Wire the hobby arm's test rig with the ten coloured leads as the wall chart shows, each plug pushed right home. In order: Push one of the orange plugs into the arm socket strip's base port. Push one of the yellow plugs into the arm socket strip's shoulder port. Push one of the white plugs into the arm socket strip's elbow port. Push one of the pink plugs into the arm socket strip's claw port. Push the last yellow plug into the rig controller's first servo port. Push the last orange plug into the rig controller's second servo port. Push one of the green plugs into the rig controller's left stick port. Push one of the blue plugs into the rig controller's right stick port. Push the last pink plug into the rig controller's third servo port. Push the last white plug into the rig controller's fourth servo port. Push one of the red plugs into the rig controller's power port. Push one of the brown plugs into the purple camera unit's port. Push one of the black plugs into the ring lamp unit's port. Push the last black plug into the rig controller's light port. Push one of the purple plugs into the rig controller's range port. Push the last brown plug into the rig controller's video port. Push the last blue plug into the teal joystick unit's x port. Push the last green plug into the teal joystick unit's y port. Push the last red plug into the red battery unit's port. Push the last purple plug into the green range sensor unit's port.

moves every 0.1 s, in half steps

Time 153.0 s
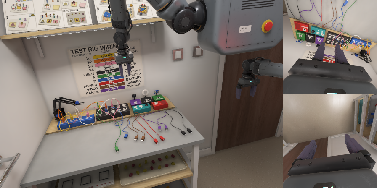C524 R661632501500600500402500481094e665565412 L472569485493598519405499468034e483445422

R500462500e500460500 L500462500e498460502
R500458500e500460500 L500460500e500458500
R500458500e500460500 L500460500e500460500
R500462500e500460500 L500460500e500460500
R500464500e502460502 L500464500e498462502
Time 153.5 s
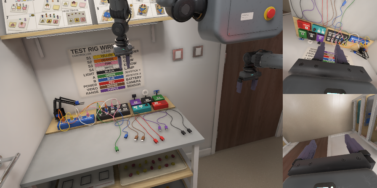C524 R661621501500600500402500481094e665554412 L472558485493598519405499468034e482434422

R500470500e504462502 L500470500e494466504
R500478500e504468502 L500478500e492474504
R500486500e502482502 L500486500e496484502
hold
hold
hold
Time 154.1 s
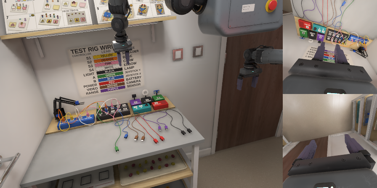C524 R661617501500600500402500481094e666548412 L472554485493598519405499468034e481428423

R500498500
L500498500
L502502498
L506516490496500498500
L514532480492498496500
L523552469486498496500
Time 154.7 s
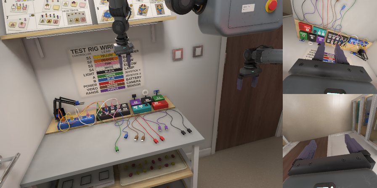C524 R661617501500600500402500481094e666547412 L474559481495599515405500468034e479430424

L529570459482498494500
L531578453480498494500
L533582449480496494500
L535584449480496492500
L535584449478496491500
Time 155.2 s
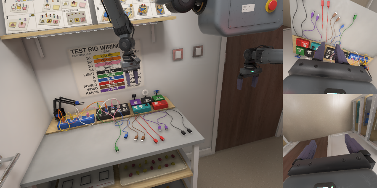C524 R661617501500600500402500481094e666547412 L482579469501600498406500465034e467447432

L533582451478496493500
L535582451480498494500
L535582449480498492500
L533582449480496492500
L533582451480496492500
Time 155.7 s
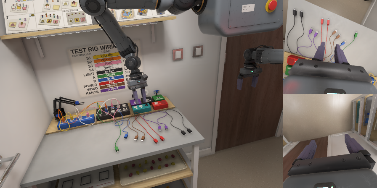C524 R661617501500600500402500481094e666547412 L493605454510597477408501462034e459475434

L535584451480496492500
L535584451480498492500
L533582451480498492500
L533580451478496493500
L531580453480496494500
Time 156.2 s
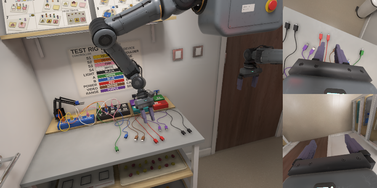C524 R661617501500600500402500481094e666547412 L502628440519589459409500459034e463507429

L529574461480498492500
L523564467480498492500
L514550480484498492500
L506536488486500494500
L502522496490500496500
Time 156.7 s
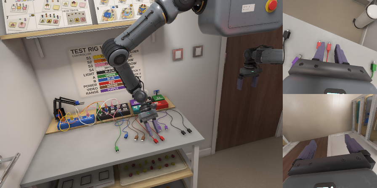C524 R661617501500600500402500481094e666547412 L507642434526580446410501457034e472527431

L502510500494500498500
L498502500
hold
L500500500
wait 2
L500514500500498500489
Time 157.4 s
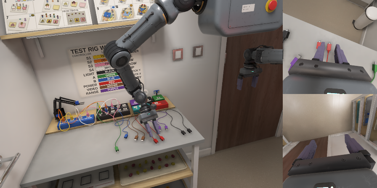C524 R661617501500600500402500481094e666547412 L507643434527579444410501457034e473530432

L500526498
L502532498500498500500
L502532500
L500526500
L500518502
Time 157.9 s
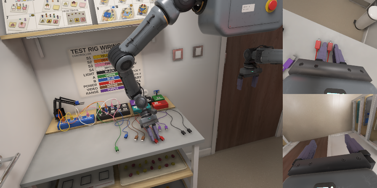C524 R661617501500600500402500481094e666547412 L507651433528579445410501456023e477535433

hold
L500502500
L500502500500500500477
hold
hold
hold
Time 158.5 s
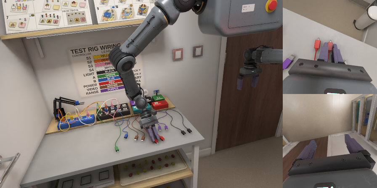C524 R661617501500600500402500481094e666547412 L507652433527578444410500456015e477536434

hold
hold
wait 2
L502490500506500502500
L500476502514500506500
L492458504522500511500
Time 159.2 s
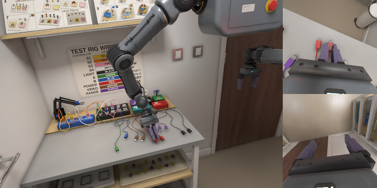C524 R661617501500600500402500481094e666547412 L507649434525582448410500456015e475532431

L486448512528500513500
L471448531530502515500
L457454551532504515500
L442460567534506513500
L432464572534506513500
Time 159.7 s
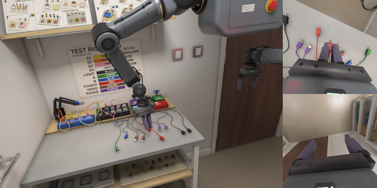C524 R661617501500600500402500481094e666547412 L497636444512596473409500459015e464509426

L430466574534506513500
L430468576534506515500
L430468576534506515500
L430470574534508513500
L432474572534508513500
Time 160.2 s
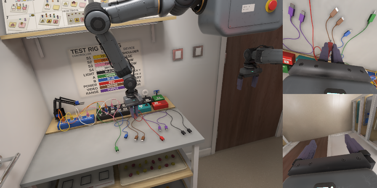C524 R661617501500600500402500481094e666547412 L480628463500600501407500464015e460491430

L434478570536506513500
L436480568536506511500
L436484568534506511500
L438488567534506511500
L440492565536506511500
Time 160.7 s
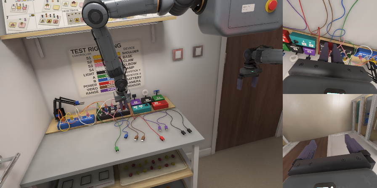C524 R661617501500600500402500481094e666547412 L460622484489593536404500471015e459487431

L440496563536504511500
L443498561536504511500
L445502561536506509500
L445506561536506509500
L449516555534504509500
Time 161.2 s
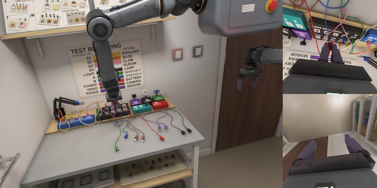C524 R661617501500600500402500481094e666547412 L444622502485574566403501476015e462501427

L457528545528502507500
L473540531518502504500
L486544518510500502500
L496536506
L500524500
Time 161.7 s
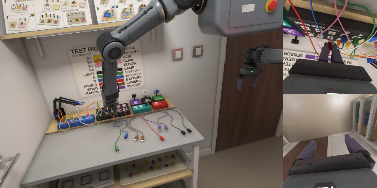C524 R661617501500600500402500481094e666547412 L437631509483562576402500478015e469521426

L500512500500500500500
hold
hold
hold
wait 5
L502498488
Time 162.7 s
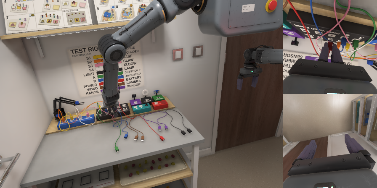C524 R661617501500600500402500481094e666547412 L437633509483562576402500478015e470522426

L505496476
L505504476
L502514488
L500516506
L498512518
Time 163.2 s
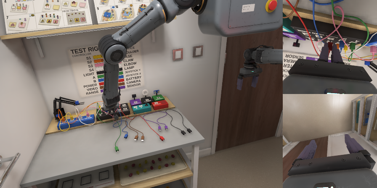C524 R661617501500600500402500481094e666547412 L438634506483562577402501478015e471523425

L494508520
L496504516
L498500508
hold
hold
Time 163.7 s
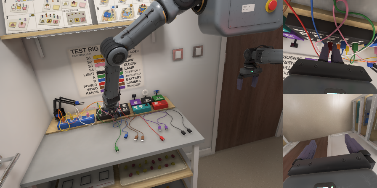C524 R661617501500600500402500481094e666547412 L437635509483562576402500478015e471525427

hold
L500502500
L500506500
L500508502
L500510502
L500510500
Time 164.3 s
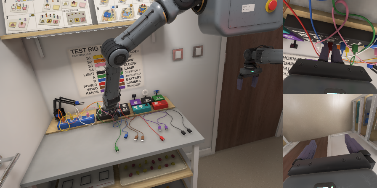C524 R661617501500600500402500481094e666547412 L437637509483562577402500478015e472527427

L500512500
L500512500
L500516500
L500516500
L502518500
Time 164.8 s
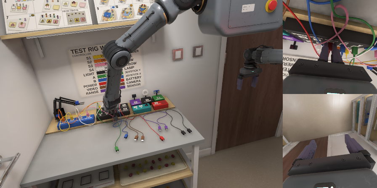C524 R661617501500600500402500481094e666547412 L437639509483561577402501478015e474529427

hold
L500506500
L500502500
hold
hold
L500500500500500500500
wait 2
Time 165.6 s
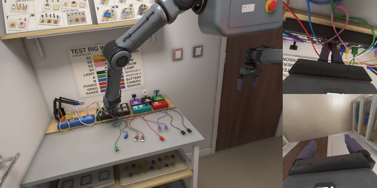C524 R661617501500600500402500481094e666547412 L437639509483562577402500478015e473529427

hold
L500500500500500500513
hold
hold
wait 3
L500498498
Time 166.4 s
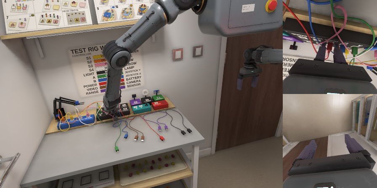C524 R661617501500600500402500481094e666547412 L437639509483562577402500478028e474529427

L502486492
L504472484498500500500
L509454466492502500500
L521442454486504498503
L529454449478508495500
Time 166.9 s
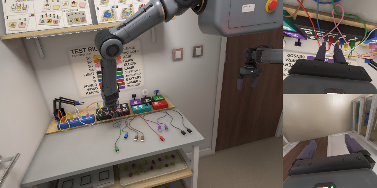C524 R661617501500600500402500481094e666547412 L440629502484566573402500479028e467514424

L537472451472510493500
L541482451468510493500
L541488451464510493503
L539492453464512495500
L539494453466512495500
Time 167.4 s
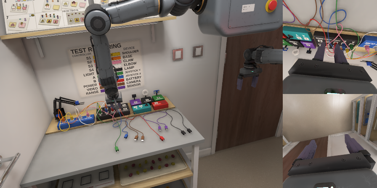C524 R661617501500600500402500481094e666547412 L450624489494586551401500489033e460492429

L541498451466512495500
L541502449464512497500
L541508451464512499500
L541512451466510499500
L543514449466510499500
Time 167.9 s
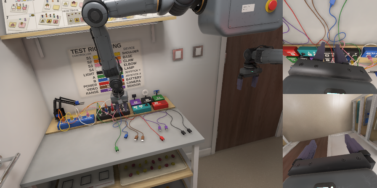C524 R661617501500600500402500481094e666547412 L462625475500598521400500499033e459486432

L541516449464512499500
L541520451464512501500
L543522451466512503500
L545524447466512503500
L543524447466510503500
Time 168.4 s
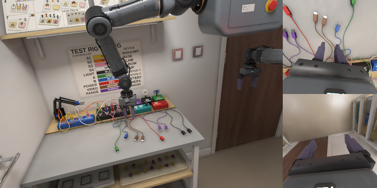C524 R661617501500600500402500481094e666547412 L472629462499600492400500510033e461498429

L541524449466510503500
L543524449464512505500
L543526449464512507500
L543526451466510507500
L537526457468508507500
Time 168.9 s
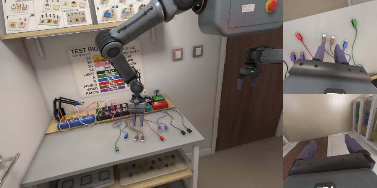C524 R661617501500600500402500481094e666547412 L485636446492590458402501521033e468520429

L529526467472508507500e535572533
L519524478476506505500e529556539
L510522490482502506500e527544537
L506518494488500504500e521532529
L502512498492500502500e511518522
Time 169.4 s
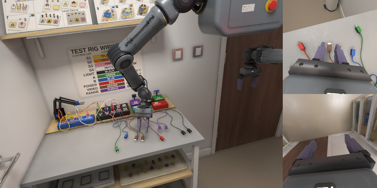C524 R661617501500600500402500481094e666547412 L490643441485580442403501525033e476534438

hold
hold
hold
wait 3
L502502500
hold
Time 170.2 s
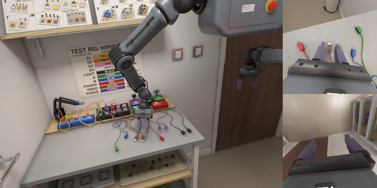C524 R661617501500600500402500481094e666548412 L490643441485579440403501525033e476535439

hold
hold
L500502500500494500490
L498504502500488500500e498498510
L498508502500482500500e496494516
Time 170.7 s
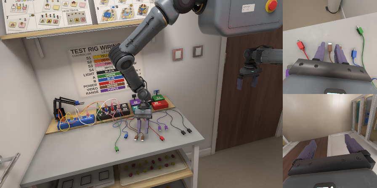C524 R661617501500600500402500481094e666548412 L490644441489579440402500519033e476535440

L498514504500478500500e496496518
L498526502500482500500e502504520
L498534500500490500500
L500530500500496500500
L500520500500498500500
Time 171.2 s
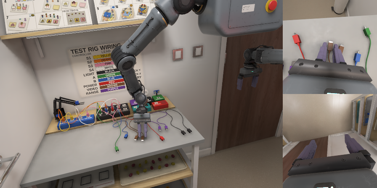C524 R661617501500600500402500481094e666548412 L489651441496579438400500508023e478537444

L500510502
hold
hold
L500502500500500500477
hold
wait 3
